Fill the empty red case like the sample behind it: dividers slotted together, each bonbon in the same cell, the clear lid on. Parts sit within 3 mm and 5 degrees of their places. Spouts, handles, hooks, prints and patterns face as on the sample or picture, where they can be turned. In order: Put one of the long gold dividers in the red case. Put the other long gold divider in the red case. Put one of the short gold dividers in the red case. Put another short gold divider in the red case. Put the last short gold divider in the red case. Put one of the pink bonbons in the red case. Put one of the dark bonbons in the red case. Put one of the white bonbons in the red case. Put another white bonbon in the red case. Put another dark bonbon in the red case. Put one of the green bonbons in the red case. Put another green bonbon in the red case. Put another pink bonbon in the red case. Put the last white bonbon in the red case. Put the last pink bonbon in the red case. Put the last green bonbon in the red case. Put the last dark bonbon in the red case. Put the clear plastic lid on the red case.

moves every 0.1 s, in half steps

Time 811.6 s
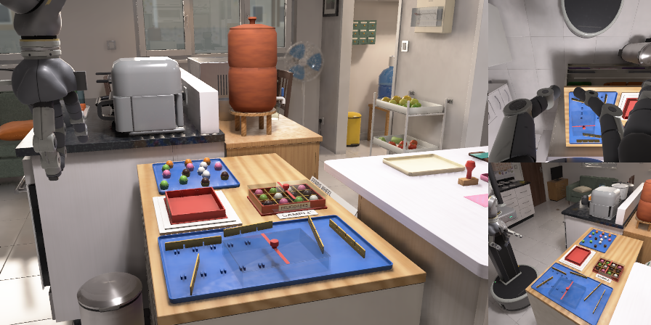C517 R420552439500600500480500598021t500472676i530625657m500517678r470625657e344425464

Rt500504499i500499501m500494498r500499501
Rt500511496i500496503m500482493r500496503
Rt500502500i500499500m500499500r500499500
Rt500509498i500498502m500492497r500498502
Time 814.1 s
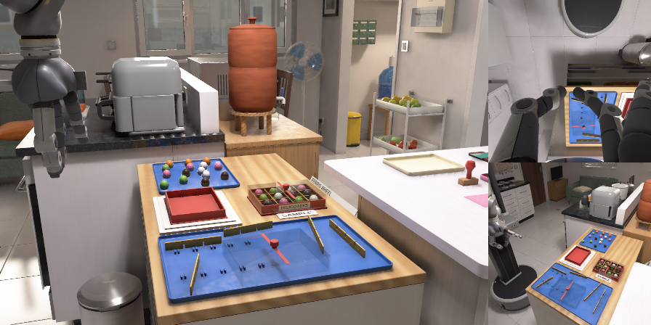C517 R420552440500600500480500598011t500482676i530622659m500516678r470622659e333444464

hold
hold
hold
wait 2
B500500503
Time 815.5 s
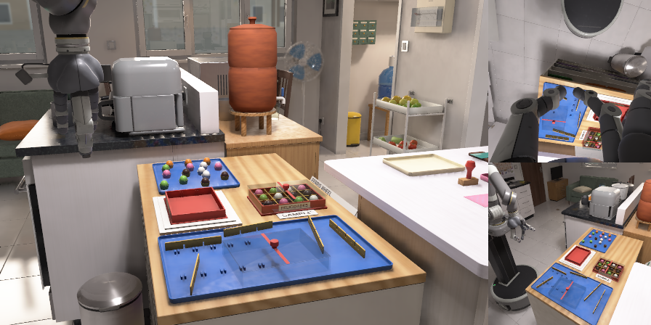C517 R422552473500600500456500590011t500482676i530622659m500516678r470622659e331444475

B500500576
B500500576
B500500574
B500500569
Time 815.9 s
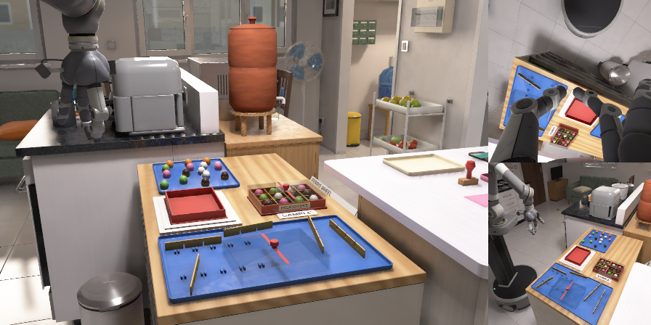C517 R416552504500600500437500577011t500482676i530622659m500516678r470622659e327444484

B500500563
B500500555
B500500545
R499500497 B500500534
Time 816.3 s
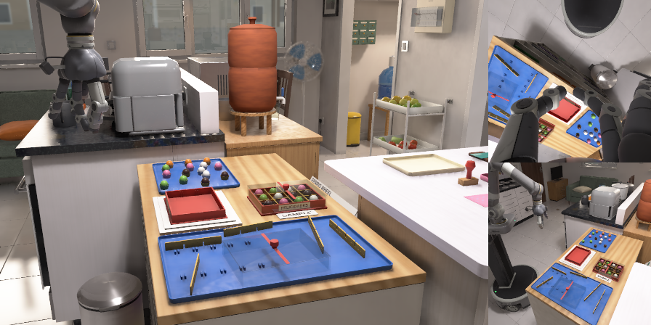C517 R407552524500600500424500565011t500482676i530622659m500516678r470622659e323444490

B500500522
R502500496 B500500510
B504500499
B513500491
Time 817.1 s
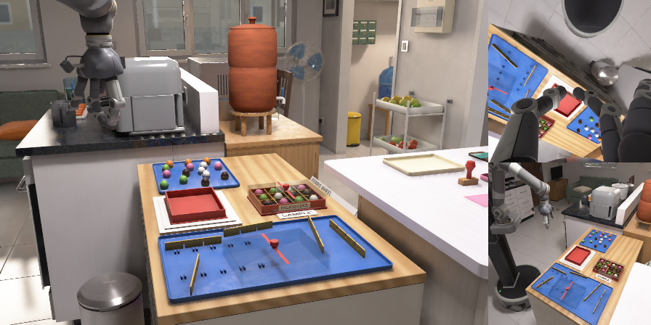C517 R419552532500600500426500568011t500482676i530622659m500516678r470622659e334444500

B558498461
B562498459
B565497458
R501500498 B565497457
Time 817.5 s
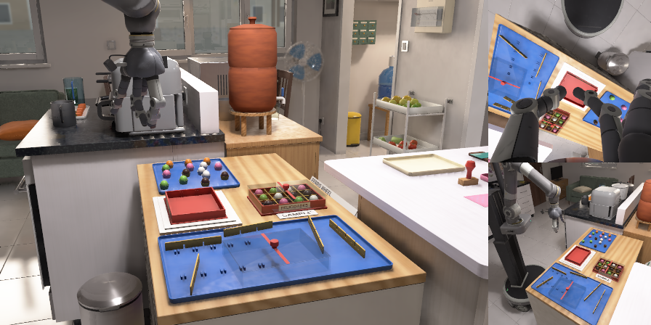C517 R445552535500600500436500576011t500482676i530622659m500516678r470622659e356444514

B564497459
B560498462
B555498465
B548498468
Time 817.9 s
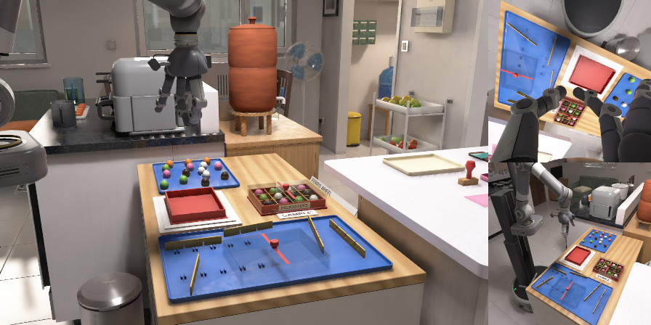C517 R468552536500600500444500583011t500482676i530622659m500516678r470622659e380444526

B540499473
B530499481
R497498501 B519499488
R497498501 B508500495
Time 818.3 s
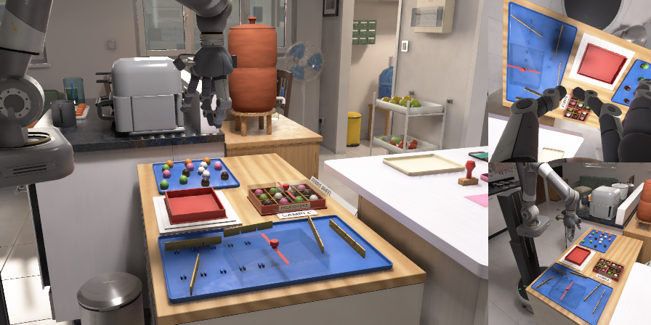C517 R484552535500600500451500587011t500482676i530622659m500516678r470622659e393444530

hold
hold
hold
hold
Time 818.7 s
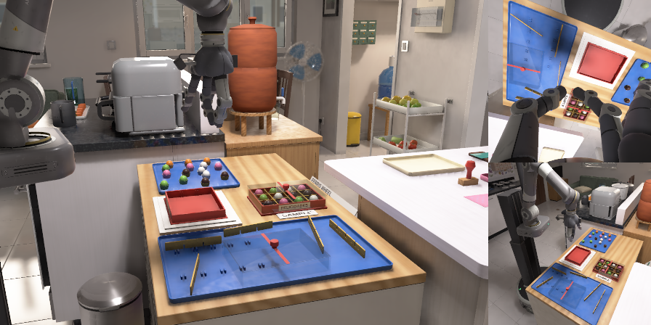C517 R484552535500600500451500587011t500482676i530622659m500516678r470622659e393444531

hold
hold
R524518497500510500500
R546536494502522501500
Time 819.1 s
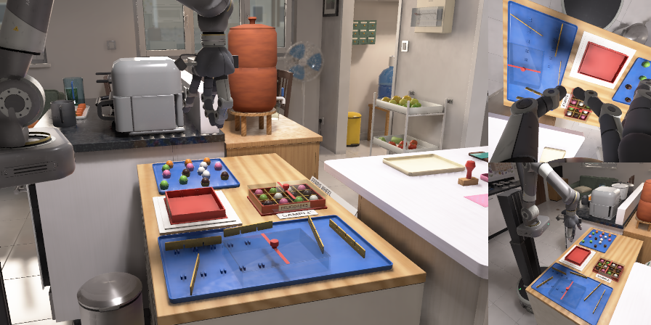C517 R484552535500600500452500587011t500482676i530622659m500516678r470622659e395445531

R553542493502530501500
R545536491502536501500
R539532493503538499500
R541532494501536498500
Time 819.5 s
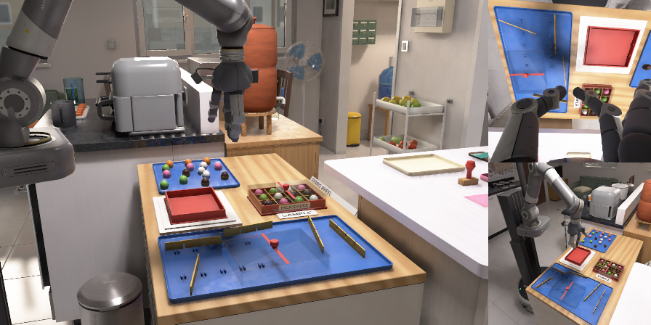C517 R496562533499600502478498598011t500482676i530622659m500516678r470622659e408450535

R543532495501536498500
R541532494503536499500
R539532493503536499500
R541532494501538498500
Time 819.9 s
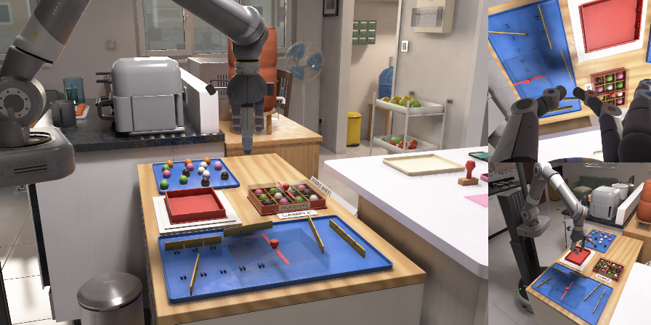C517 R505569532499600503506497600011t500482676i530622659m500516678r470622659e417456537

R541532494501536498500
R540534496503536499500
R541534494504536497500
R542532492502536496500
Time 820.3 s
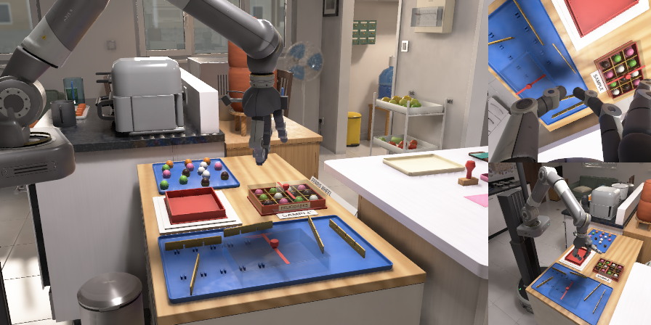C517 R513575531500600504530496595011t500482676i530622659m500516678r470622659e426463539

R539532493501536498500
R539532495501536498500
R541534494502538496500
R541532494502536496500e533538515
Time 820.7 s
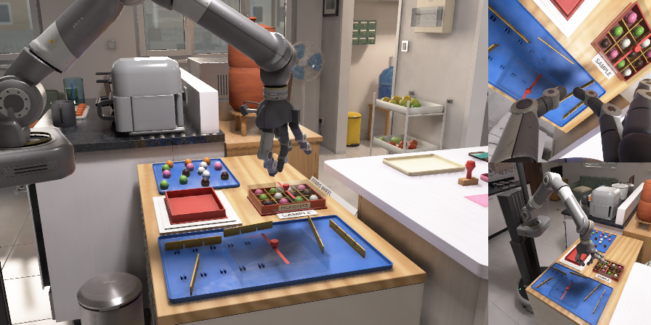C517 R524584529503600505559494581011t500482676i530622659m500516678r470622659e434470541

R541532494501536498500
R540534496501536498500
R539536493502536496500
R538536492502536496500
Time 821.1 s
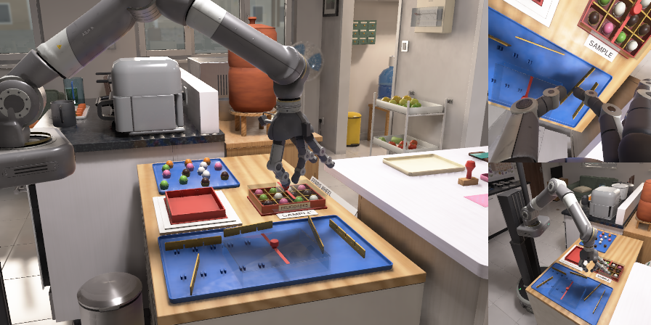C517 R532590528505600505577494564011t500482676i530622659m500516678r470622659e442480544

R537536494500536496500
R538536497500536496500
R535538498501536498500
R534540495501538498500
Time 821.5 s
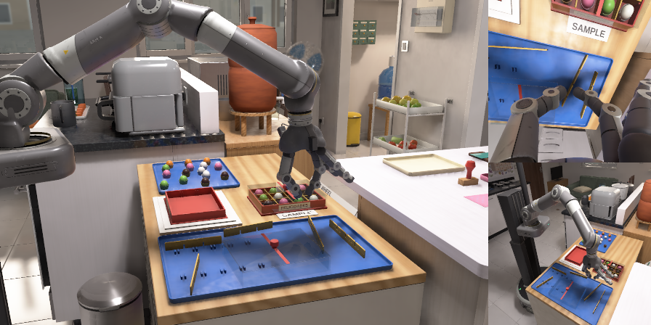C517 R540598527508600503591492540011t500482676i530622659m500516678r470622659e448490546

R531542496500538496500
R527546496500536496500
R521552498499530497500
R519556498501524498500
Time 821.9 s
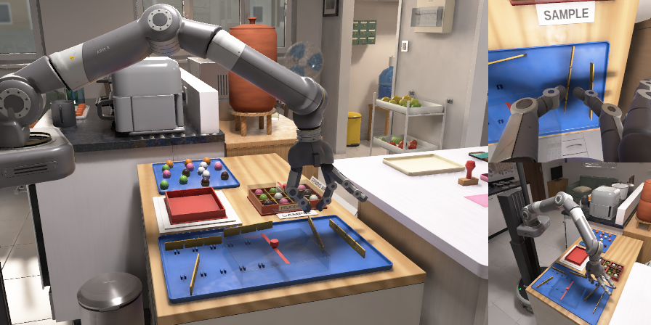C517 R546608526509600501599491512011t500482676i530622659m500516678r470622659e453500547

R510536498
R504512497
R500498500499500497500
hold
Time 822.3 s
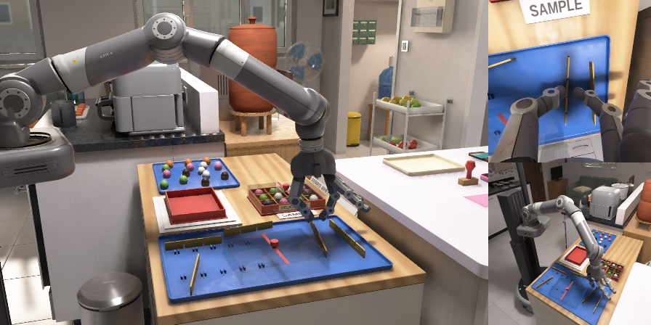C517 R549614526510599501599490505011t500482676i530622659m500516678r470622659e454504547

hold
hold
R502522492
R506546488
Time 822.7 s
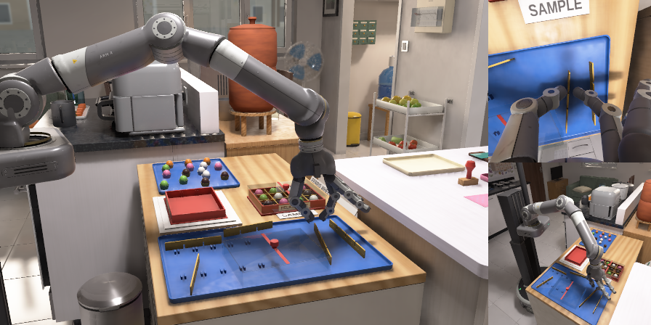C517 R549616525511599500599489504011t500482676i530622659m500516678r470622659e455505547

R505548489
R502534496e509524500
R497516501e505512503
Re501502503
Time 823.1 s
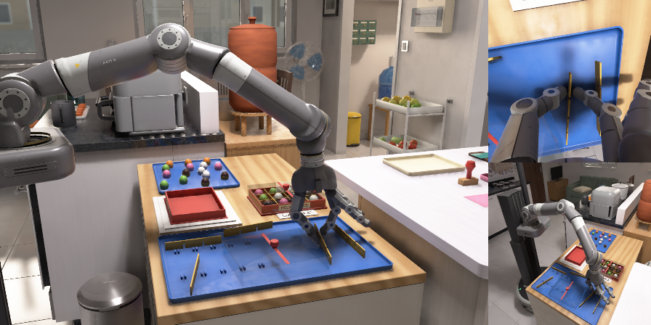C517 R549624524510599500599490504011t500482676i530622659m500516678r470622659e457510546

Rt500499500
hold
R501502498m500491497
Rt500509499m500490496
Rm500490496
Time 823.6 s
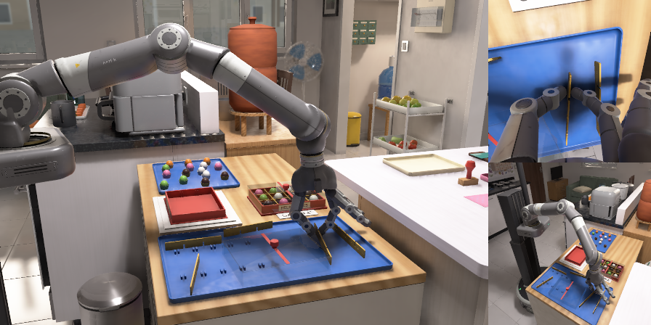C517 R549624524510599500599489504004t500483675i530622659m500510676r470622659e457510546

Rt500508500m500493498
Rm500491497
Rm500490496
Rt500504499
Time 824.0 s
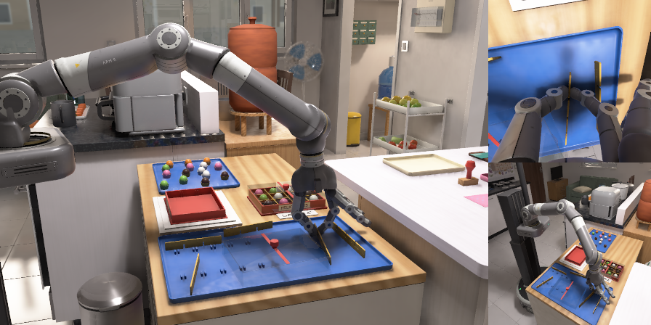C517 R549624524511599500599489504000t500487676i530622659m500509676r470622659e457510546

hold
hold
hold
R500470500
R496440503
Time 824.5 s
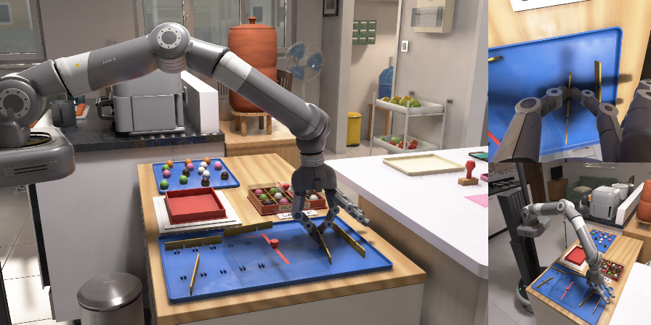C517 R549622524510599500599490504000t500487677i530622659m500509676r470622659e456509546

R480424517502500501500i500502499m500494497r500502499
R459432533501498503500m500491496
R439452550499496506500m500490495
R425474558500494509500e458448548
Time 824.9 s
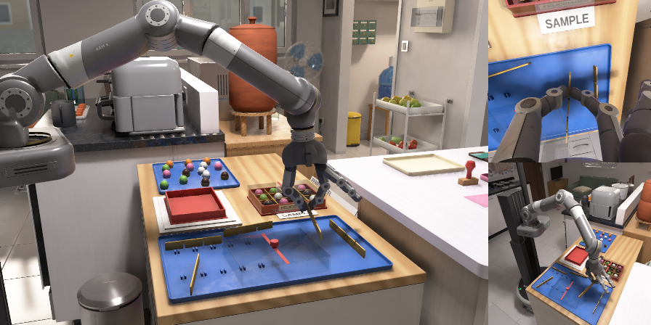C517 R541608530509600501599491506000t500487677i530623658m500509676r470623658e449495551

R421486563500494509500
R418492564499494511500
R418494564499494511500
R418496564499494511500
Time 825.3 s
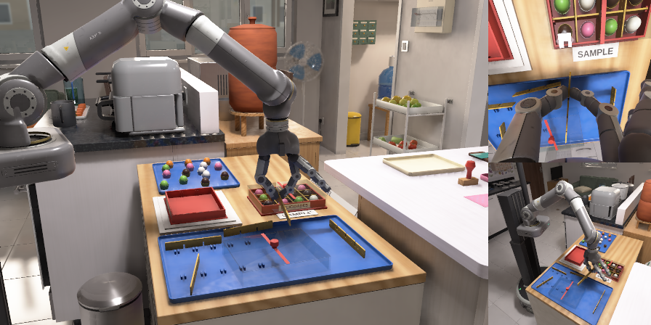C517 R525605542504600501599496510000t500487677i530624658m500508676r470624658e439484561

R417498565499494511500
R417500565499494511500
R420500565499492511500
R420500565499492511500e457478532
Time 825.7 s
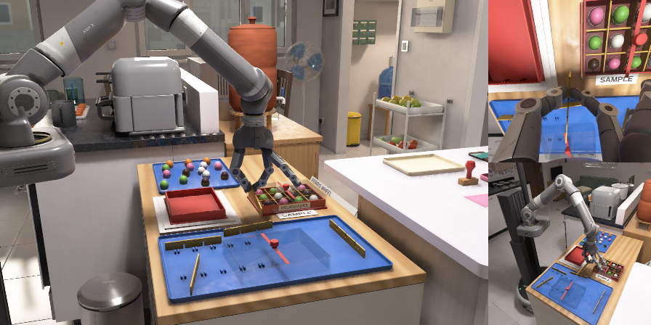C517 R505605558497600500599503516000t500487677i530624658m500508676r470624658e429477568

R418502564500494509500e455482531
R418504564500494509500e456484529
R418506564499494511500
R421508563499494511500
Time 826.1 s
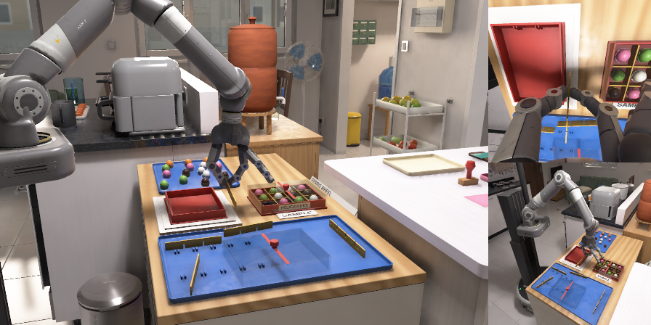C517 R487606572490600500597510520000t500487677i530624658m500508676r470624658e419473574

R421512563499494511500
R422516561500494509500
R432528553499496506500
R449534539500498504500
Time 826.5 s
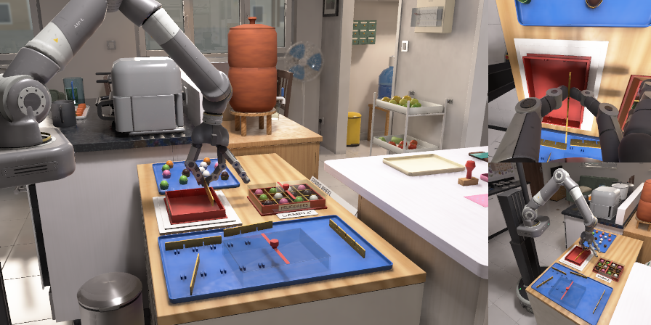C517 R470610585485599498596515524000t500487677i530624658m500508676r470624658e411472579

R473524522500498504500
hold
hold
hold
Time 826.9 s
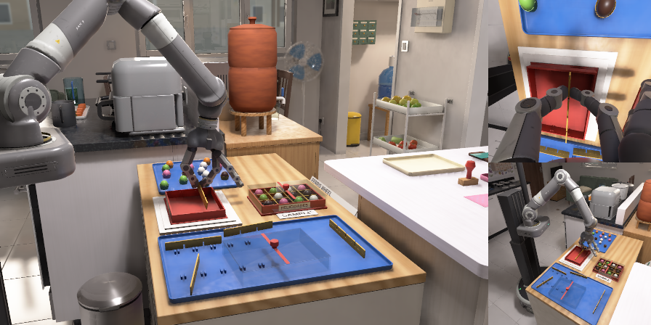C517 R467613588483598498595517525000t500487677i530624658m500508676r470624658e411473581

R501502498496500507500
R504506497493498514500
R505510498494498512500
R504510497
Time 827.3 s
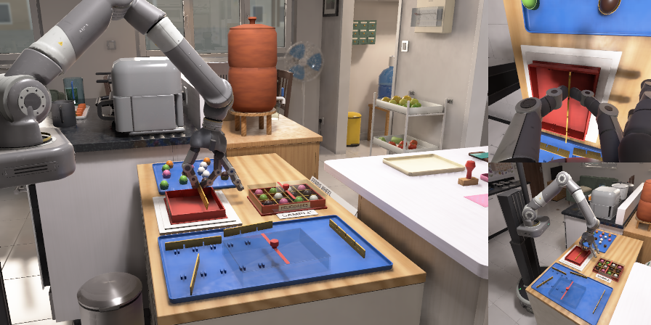C517 R467614587476597494594525525000t500487677i530624658m500508676r470624658e414477583

R500506496
R500502496
R501506498498500499500
R502510501495500497500
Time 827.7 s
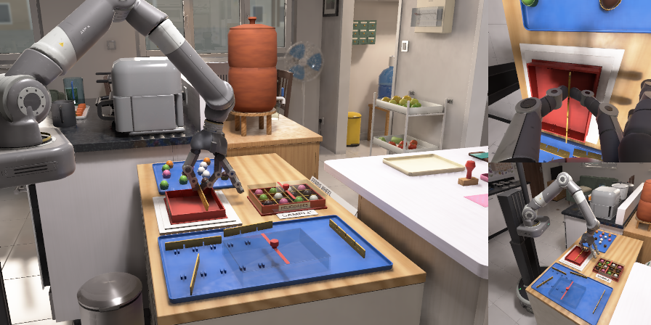C517 R467615586476597494594525525000t500487677i530624658m500508676r470624658e415478583

R503508504
R503506504499500497500
R500502500504500488500e480488503
R494502499507500477500
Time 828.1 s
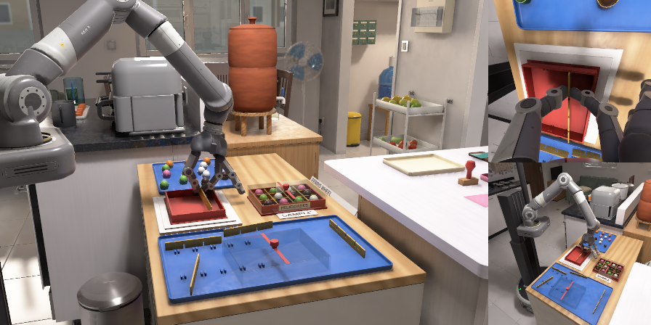C517 R468617587480598493595521524000t500487677i530624658m500508676r470624658e413478585

R487502498507500470500
R486504497507500470500
R492510498506500480500
R496514500502500492500
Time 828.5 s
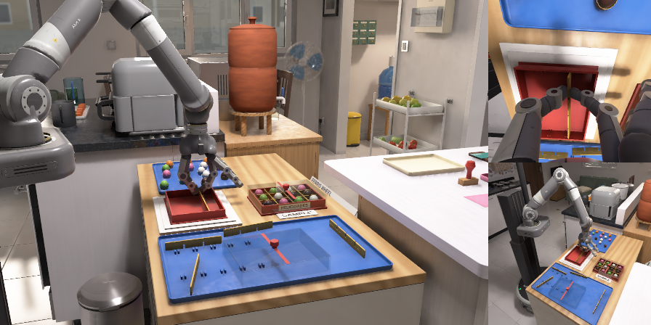C517 R466617587498600498597502525000t500486677i530624658m500508675r470624658e406471583

R498512499
Rm500494498
Rm500493498
hold
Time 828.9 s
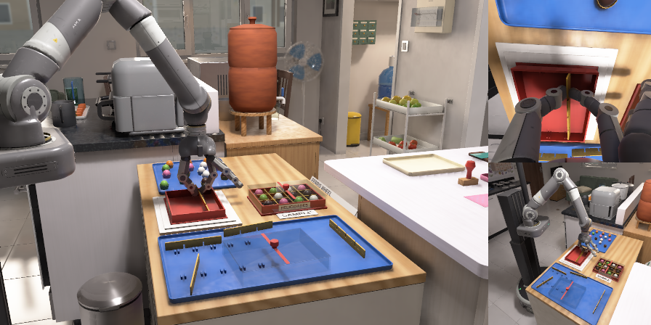C517 R466619587500600498597500525000t500486677i530624658m500507675r470624658e406471583

hold
R498496499
R498488499
R500480500
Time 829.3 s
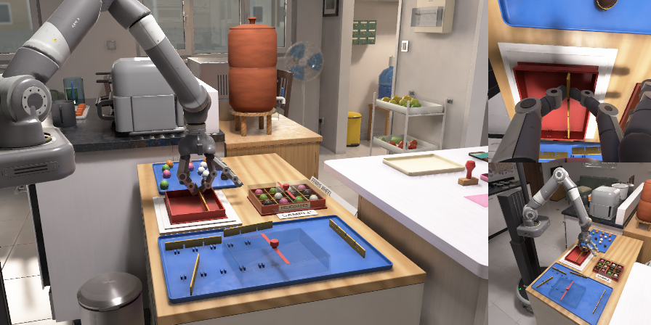C517 R466617586500600498597500525000t500486677i530624658m500508675r470624658e405471583

R500476500
R500468500
R501464498
R501476498
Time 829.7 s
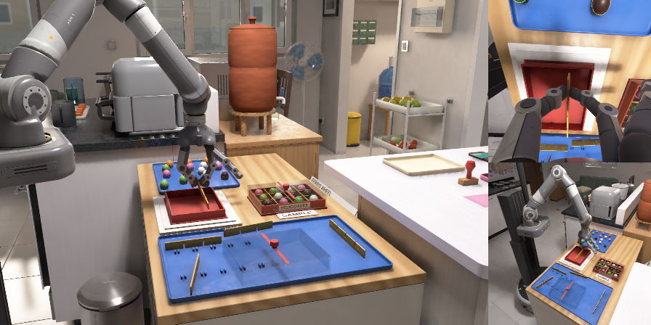C517 R466610586500600498597500525000t500486677i530624658m500508675r470624658e402467580

hold
hold
hold
R500504504494500512500
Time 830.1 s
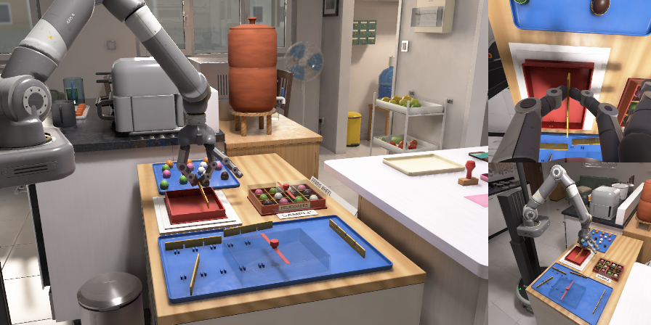C517 R466610586500600498597501525000t500486677i530624658m500508675r470624658e401467580

R504508506486500522500
R508512506485500526500
R506510505485500526500
R504510505485500526500
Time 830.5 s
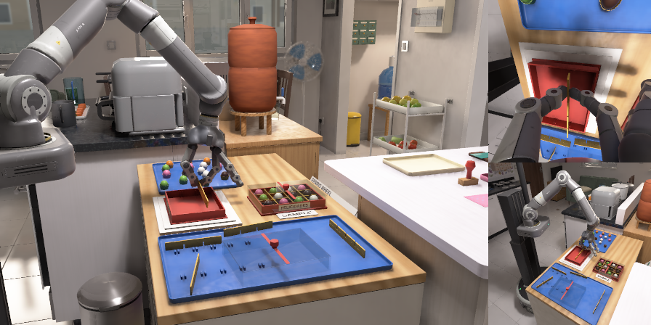C517 R467612587480597486594523524000t500486677i530624658m500508675r470624658e408476586

R504510505485500524500
R503508504492500516500
hold
hold
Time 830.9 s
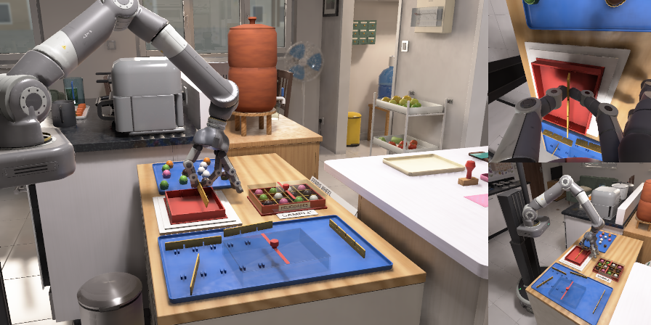C517 R467613588470594481592533522000t500486677i530624658m500508675r470624658e414484589

hold
R500506500501500489500
R498510499503502481500e468484510
R496508498503500486500
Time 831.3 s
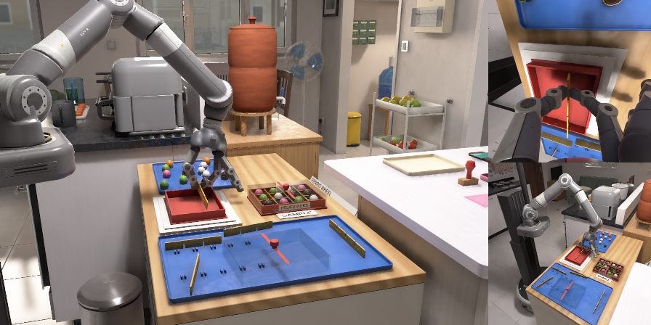C517 R467615588478596482594526522000t500486677i530624658m500508675r470624658e411482590

R500508500
R505508496
R504506493
R500506496498502499500
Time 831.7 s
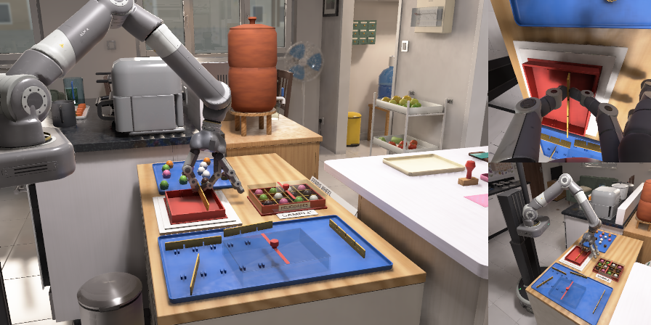C517 R467616587479596482594524522000t500486677i530624658m500508675r470624658e410482590

R499510502496500498500
R502508505496500498500
R503504504499500497500
R500502500502500487500
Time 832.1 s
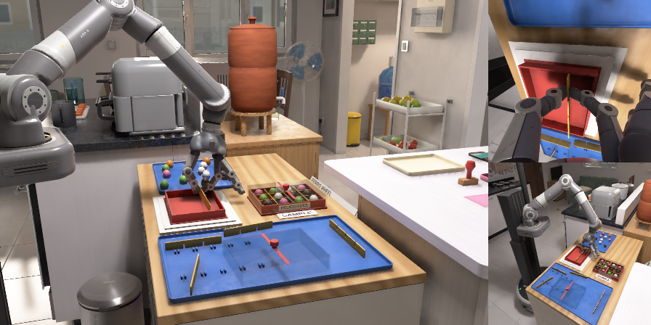C517 R468618587482596481595522521000t500486677i530624658m500507675r470624658e410483592

R496502500505500478500
R489502499508500471500
R487506498509500469500
R492512498506500480500
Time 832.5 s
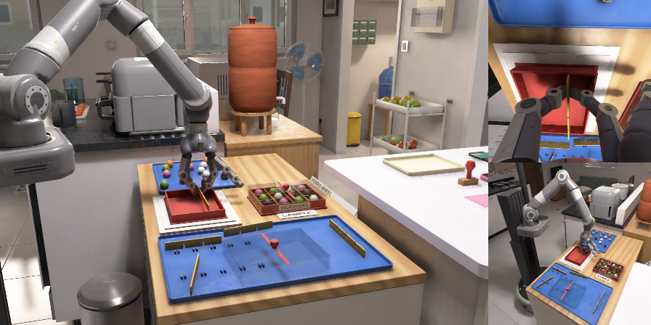C517 R467618587500599486598503522000t500486677i530624658m500507675r470624658e401476591

R496516500
R498516499
hold
hold
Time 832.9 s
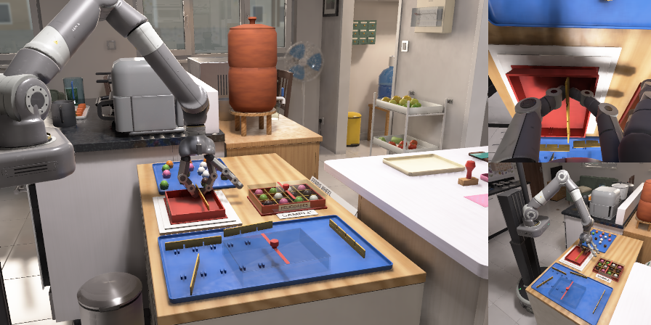C517 R466620587503599486598500522000t500486677i530624658m500507675r470624658e400477592

hold
R500496500502500501500
R500490500504500502500
R501492498502502505500
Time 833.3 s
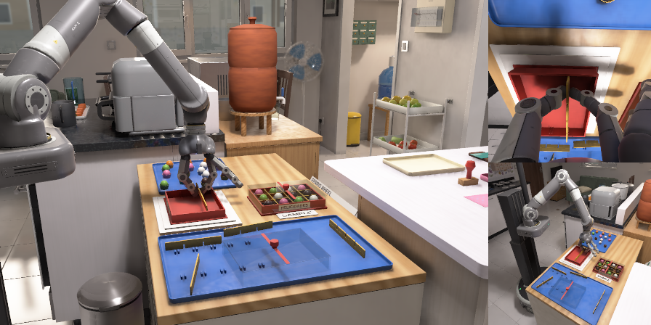C517 R466619587502599488598501522000t500486677i530624658m500507675r470624658e401476590

R501498498499504511500
R501500503497504514500
R502500501495504513500
R500500500498502508500
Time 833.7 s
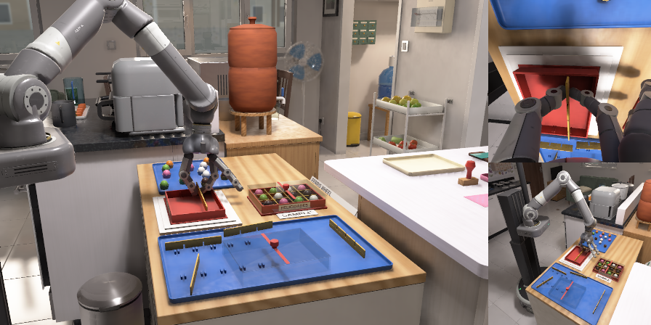C517 R466619587493599486598510519000t500486677i530624658m500508675r470624658e404478591

hold
hold
hold
R500504500498500499500
R500506500497500496500
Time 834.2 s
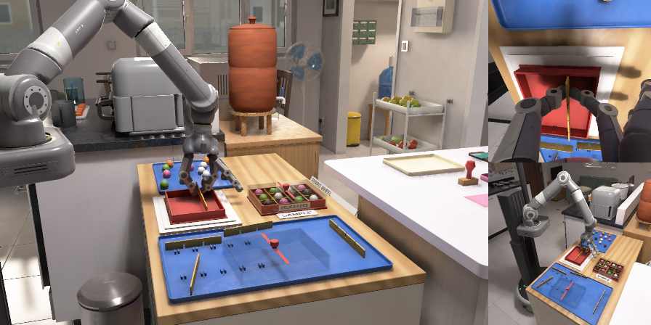C517 R466619587492599486598511519000t500486677i530624658m500508675r470624658e405479591

R499508502497500496500
R499508502496500498500
R499508502
R499508502498500499500
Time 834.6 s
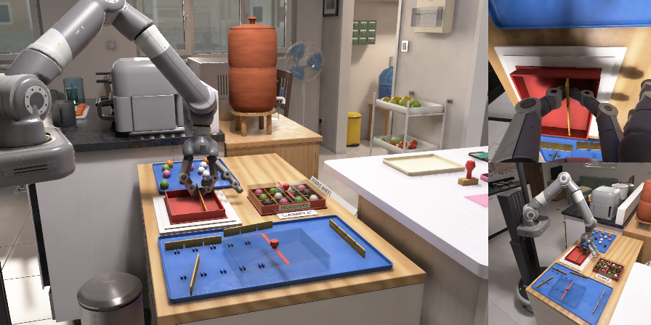C517 R466621588494598483598509519000t500486677i530624658m500508675r470624658e404480593

R500508500498500499500
R500508500498500499500
Rm500495498
Rm500492496
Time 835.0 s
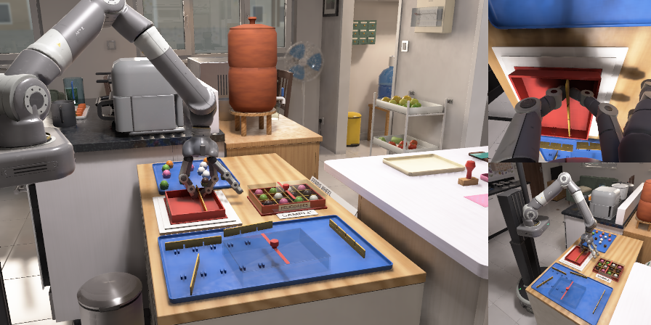C517 R466622588494598482598509519000t500486677i530624658m500508675r470624658e404481594

Rm500490495
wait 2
R500502500
R500500500
hold
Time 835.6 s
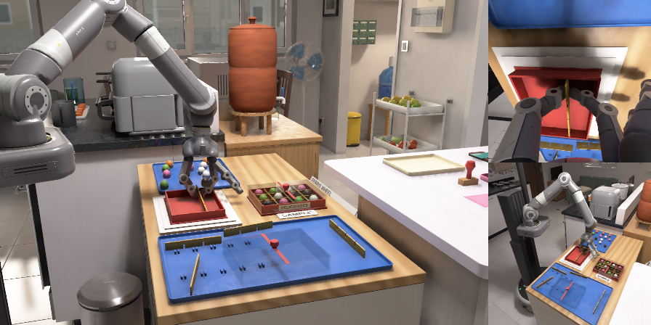C517 R466622588494598482598509519000t500486677i530624658m500507675r470624658e404481594

hold
Rt500492499m500505499
Rt500494498
Rt500494498m500505500
Rt500495500m500508503
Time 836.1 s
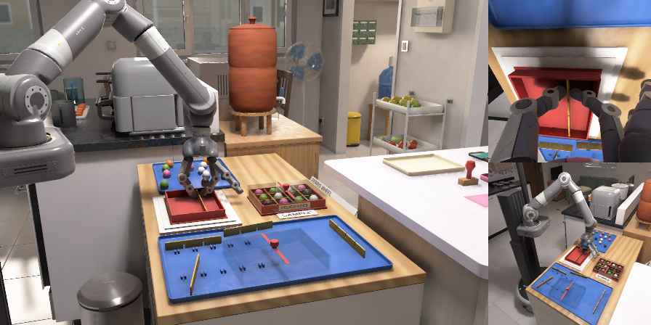C517 R466622588494598482598509519007t500480676i530624658m500511674r470624658e403481594

Rt500499501
Rm500508503
Rt500502501m500508503
hold
hold
